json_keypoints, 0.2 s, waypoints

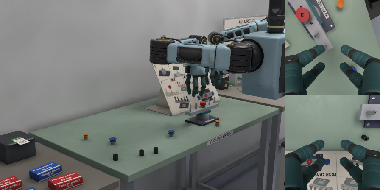R 476 -240 150, 0 0 -100, 0 100 0, 27, tips 19 -21 131, 19 22 131, -19 22 131, -19 -21 131. L 386 40 162, 1 -1 -100, -87 50 -2, 27, tips 18 22 131, 19 -21 131, -19 -22 131, -19 22 131. Base. Camera -649 1492 602, 66 -71 -25, -73 -68 0
{"right": {"points": [475.9, -240.0, 270.2, 475.6, -263.2, 150.2, 475.6, -216.6, 150.2], "thumb": [18.6, -21.3, 131.2], "index": [18.6, 21.5, 131.3], "middle": [-18.6, 21.5, 131.3], "ring": [-18.6, -21.4, 131.2]}, "left": {"points": [384.3, 41.7, 281.8, 365.3, 51.7, 161.5, 405.7, 28.3, 162.2], "thumb": [18.3, 21.6, 130.9], "index": [18.6, -21.4, 131.1], "middle": [-18.6, -22.1, 131.0], "ring": [-18.6, 21.8, 131.0]}, "base": [0.0, 0.0, 0.000]}

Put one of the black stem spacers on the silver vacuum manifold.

{"right": {"points": [476.0, -239.9, 270.2, 475.6, -263.4, 150.2, 475.6, -216.4, 150.2], "index": [18.6, 21.9, 131.3], "middle": [-18.6, 21.9, 131.3], "ring": [-18.6, -21.1, 131.3]}, "left": {"points": [366.7, 114.1, 276.2, 344.7, 118.8, 156.1, 390.3, 108.2, 156.4], "thumb": [18.3, 22.1, 130.6], "index": [18.6, -22.0, 130.8], "middle": [-18.6, -21.8, 130.9], "ring": [-18.6, 21.9, 130.9]}}
